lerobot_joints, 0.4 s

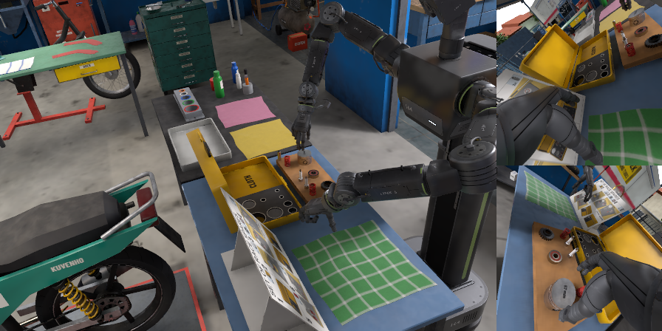R joints -34 121 -9 122 -10 4 96, 402 -309 112, 1 0 -100, 71 71 1, 69, tips 13 -2 104, 20 80 106, 5 81 105, -8 34 56, -18 33 50. L joints 95 44 -115 90 106 -33 -19, 571 145 133, -1 0 -100, -57 82 0, 81, tips 13 11 103, 20 -89 104, 5 -89 105, -8 -34 56, -18 -33 51. Torso joints 746. Base. Camera 968 960 993, -20 -80 -57, -94 32 -12
{"right_j1.pos": -33.8, "right_j2.pos": 120.8, "right_j3.pos": -9.1, "right_j4.pos": 121.9, "right_j5.pos": -10.0, "right_j6.pos": 3.7, "right_j7.pos": 96.0, "right_grip.pos": 86, "right_thumb_x.pos": 12.8, "right_thumb_y.pos": -1.7, "right_thumb_z.pos": 104.3, "right_index_x.pos": 19.7, "right_index_y.pos": 80.0, "right_index_z.pos": 105.6, "right_middle_x.pos": 5.4, "right_middle_y.pos": 80.9, "right_middle_z.pos": 105.4, "right_ring_x.pos": -8.3, "right_ring_y.pos": 33.7, "right_ring_z.pos": 55.7, "right_little_x.pos": -18.0, "right_little_y.pos": 32.9, "right_little_z.pos": 50.2, "left_j1.pos": 94.9, "left_j2.pos": 43.7, "left_j3.pos": -114.7, "left_j4.pos": 89.9, "left_j5.pos": 106.2, "left_j6.pos": -32.7, "left_j7.pos": -18.8, "left_grip.pos": 100, "left_thumb_x.pos": 12.7, "left_thumb_y.pos": 10.6, "left_thumb_z.pos": 103.2, "left_index_x.pos": 19.7, "left_index_y.pos": -89.0, "left_index_z.pos": 104.3, "left_middle_x.pos": 5.4, "left_middle_y.pos": -89.5, "left_middle_z.pos": 105.3, "left_ring_x.pos": -8.3, "left_ring_y.pos": -33.7, "left_ring_z.pos": 55.7, "left_little_x.pos": -18.2, "left_little_y.pos": -32.6, "left_little_z.pos": 50.5, "t1.pos": 746.4, "forward.pos": 0.0, "left.pos": 0.0, "turn_left.pos": 0.0}

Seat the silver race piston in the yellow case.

{"right_j1.pos": -45.5, "right_j2.pos": 118.8, "right_j3.pos": -0.9, "right_j4.pos": 118.3, "right_j5.pos": -10.7, "right_j6.pos": 1.2, "right_j7.pos": 94.4, "right_grip.pos": 87, "right_thumb_x.pos": 12.9, "right_thumb_y.pos": -1.9, "right_thumb_z.pos": 104.3, "right_index_x.pos": 19.6, "right_index_y.pos": 80.2, "right_index_z.pos": 105.6, "right_middle_x.pos": 5.4, "right_middle_y.pos": 81.2, "right_middle_z.pos": 105.3, "right_ring_x.pos": -8.4, "right_ring_y.pos": 34.5, "right_ring_z.pos": 55.6, "right_little_x.pos": -17.4, "right_little_y.pos": 33.2, "right_little_z.pos": 49.6, "left_j1.pos": 94.9, "left_j2.pos": 43.7, "left_j3.pos": -114.7, "left_j4.pos": 89.8, "left_j5.pos": 106.2, "left_j6.pos": -32.7, "left_j7.pos": -18.8, "left_grip.pos": 100, "left_thumb_x.pos": 12.6, "left_thumb_y.pos": 10.3, "left_thumb_z.pos": 103.3, "left_index_x.pos": 19.7, "left_index_y.pos": -89.0, "left_index_z.pos": 104.3, "left_middle_x.pos": 5.5, "left_middle_y.pos": -89.5, "left_middle_z.pos": 105.3, "left_ring_x.pos": -8.0, "left_ring_y.pos": -33.8, "left_ring_z.pos": 55.9, "left_little_x.pos": -17.6, "left_little_y.pos": -32.6, "left_little_z.pos": 51.0, "t1.pos": 746.4, "forward.pos": 0.2, "left.pos": -0.1, "turn_left.pos": 0.0}
